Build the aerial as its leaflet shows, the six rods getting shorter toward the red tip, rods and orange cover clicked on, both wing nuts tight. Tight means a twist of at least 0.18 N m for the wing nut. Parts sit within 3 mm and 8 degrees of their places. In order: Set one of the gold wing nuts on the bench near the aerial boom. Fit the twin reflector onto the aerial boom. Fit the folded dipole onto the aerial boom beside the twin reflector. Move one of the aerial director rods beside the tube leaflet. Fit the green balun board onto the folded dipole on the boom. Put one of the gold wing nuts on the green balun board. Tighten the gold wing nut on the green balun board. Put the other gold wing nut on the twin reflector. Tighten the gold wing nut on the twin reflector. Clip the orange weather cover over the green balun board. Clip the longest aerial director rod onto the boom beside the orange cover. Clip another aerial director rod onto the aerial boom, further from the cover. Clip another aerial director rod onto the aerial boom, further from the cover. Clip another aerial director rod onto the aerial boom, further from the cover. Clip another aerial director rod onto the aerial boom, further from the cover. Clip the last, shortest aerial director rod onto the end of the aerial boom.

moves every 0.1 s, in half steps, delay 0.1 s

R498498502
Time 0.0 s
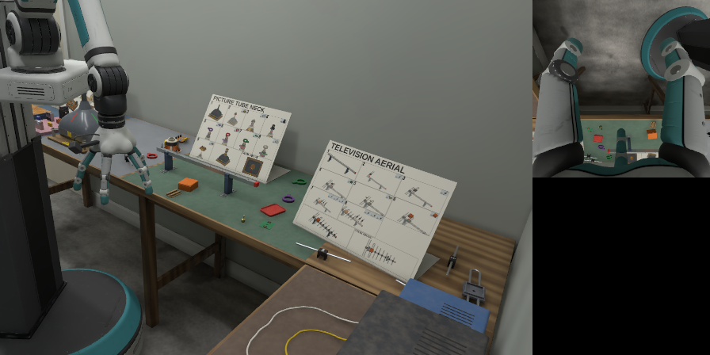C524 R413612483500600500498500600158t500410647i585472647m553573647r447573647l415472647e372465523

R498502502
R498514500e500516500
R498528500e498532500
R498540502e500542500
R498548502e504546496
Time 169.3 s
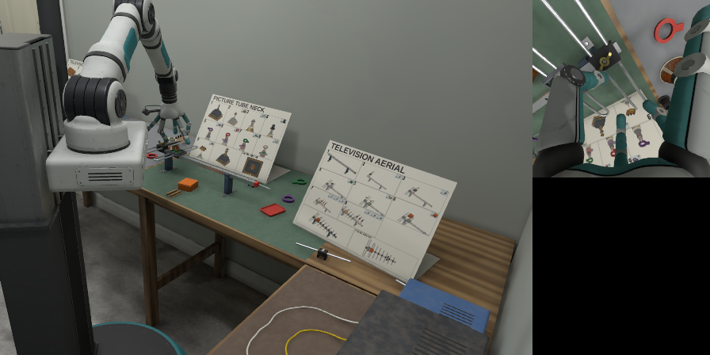C524 R413637655507599512553486584073t500457646i613463629m527537647r473537646l388464630e405516563

R498506485499524502500t500485501
R499508481498536501500
R501508477498540499500t500483502
R499506475500538500500
R498506472500538500500t500480503
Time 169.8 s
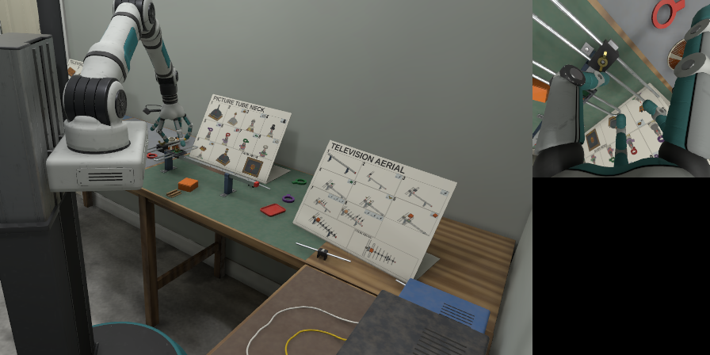C524 R415637652509599510575487565071t500460645i613463629m527537647r473537646l388464630e405515563

R499506470498540501500t500478503
R497506470498538501500t500476503
R493506469498538499500t500475503
R491508466498538499500t500473503
R490510470498538501500t500472503
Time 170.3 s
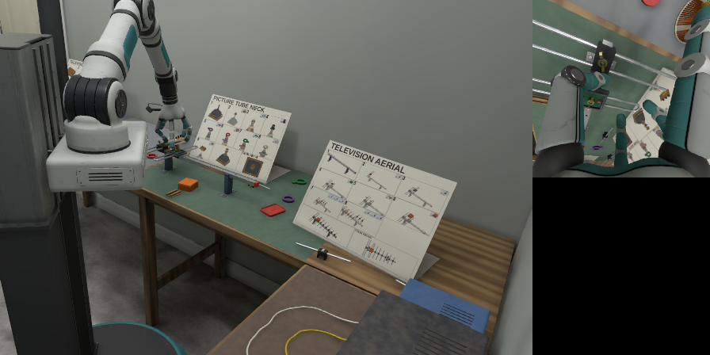C524 R416637647511599507594487532070t500462644i613463629m527537647r473537646l388464630e405513561

R488510469496536501500t500470503
R487510473496528499500t500469503
R487512479t500468503
Rt500467503
Rt500467503
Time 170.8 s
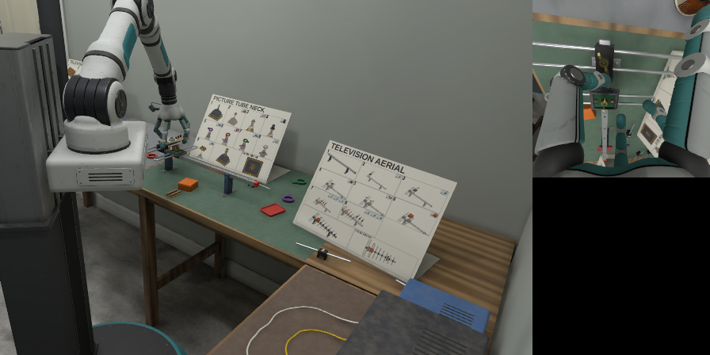C524 R415638643512599503599488512084t500441648i613463629m527537647r473537646l388464630e404512561

Rt500502500
Rt500520499
Rt500522499
Rt500514499
hold
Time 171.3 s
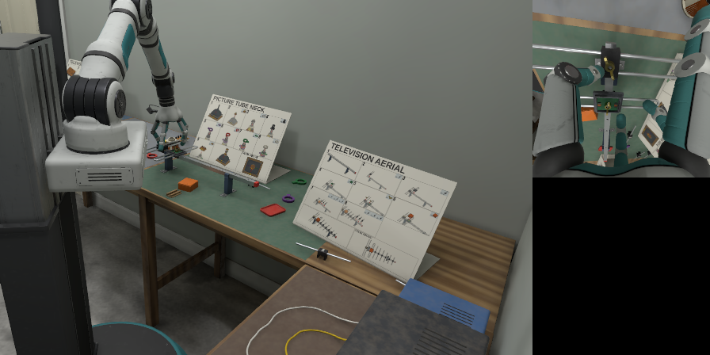C524 R414638643512599503598488513076t500452647i613463629m527537647r473537646l388464630e404512561

R497498497t500503500
R492498498
R490498499
R488498498
R489498497
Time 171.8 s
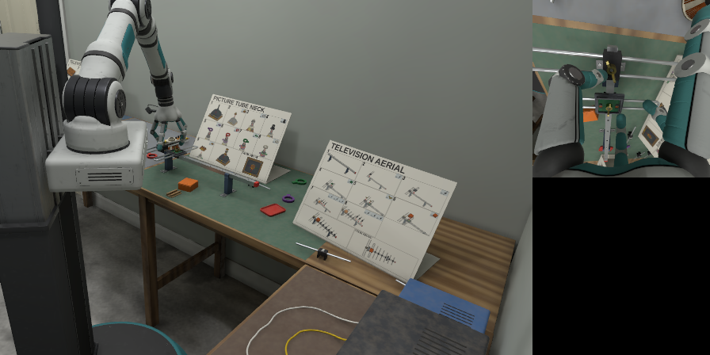C524 R413638643512599503598487513075t500455647i613463629m527537647r473537646l388464630e403512561

R490498497
R491498502
R491498503
R492498506
R494498506
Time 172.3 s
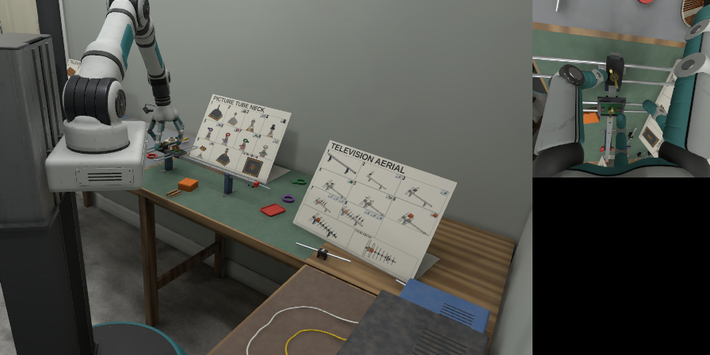C524 R410638644512599503598487513075t500455647i613463629m527537647r473537646l388464630e402513561

R496498507
R497498510
R499498510
R502498509
R503498511
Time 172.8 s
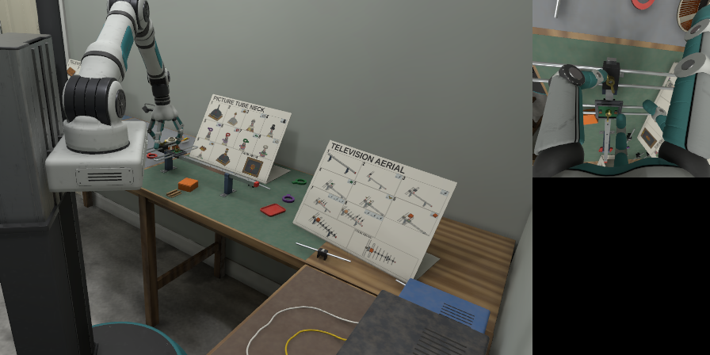C524 R409638646512599502598488514075t500454647i613463629m527537647r473537646l388464630e402515563

R499498498
R497498497
hold
hold
hold
hold
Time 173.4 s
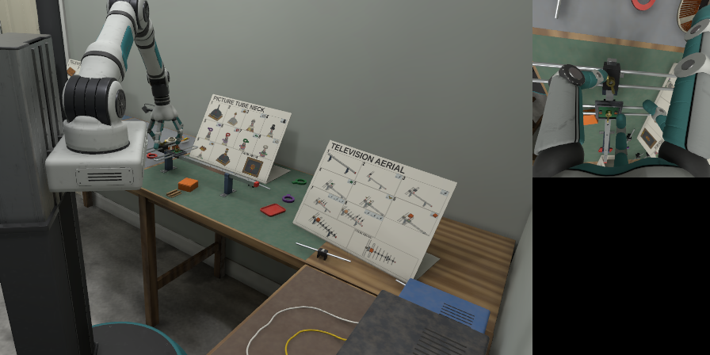C524 R409639646512599502598488514075t500455647i613463629m527537647r473537646l388464630e401515563

R505494497500516500500t500500499
R507492496502530501500
R507494496502536501500
R505494497502536501500
R502494499502536501500t500505499
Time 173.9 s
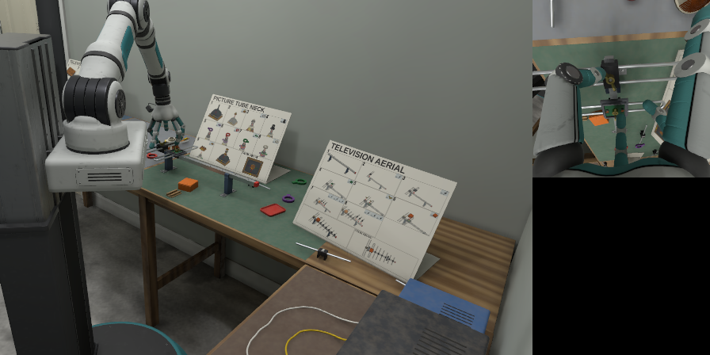C524 R410638644512599499599488494077t500451647i613463629m527537647r473537646l388464630e402515563

R502494501502538501500
R503494503502540499500t500506500
R505494504504540499500t500506500
R505494504504538501500t500507500
R507494504504540501500t500507499
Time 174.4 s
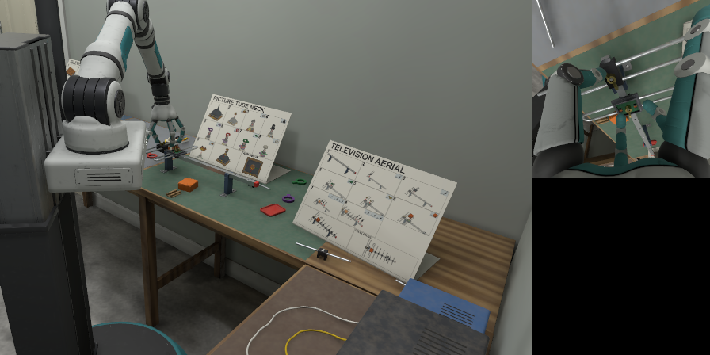C524 R409638641511599494591488461076t500453647i613463629m527537647r473537646l388464630e402515563

R509494505504542499500
R509494505504538499500
R512494510502526499500t500507498
hold
R515494513505510497500t500507498
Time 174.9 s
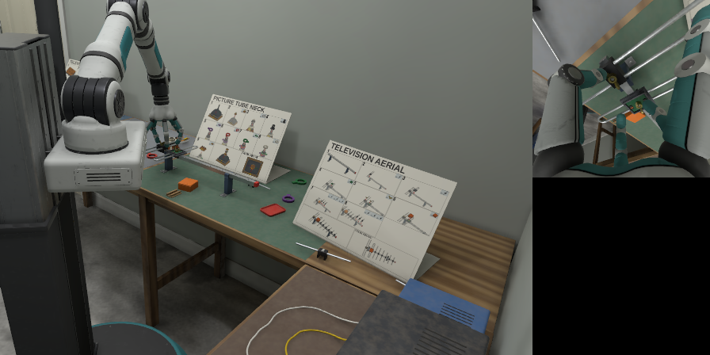C524 R407638640509599492581488443075t500454647i613463629m527537647r473537646l388464630e402515563

hold
Rt500507499
hold
Rt500508499
hold
Rt500508498
R515494511504506499500
R512494508504502499500t500508498
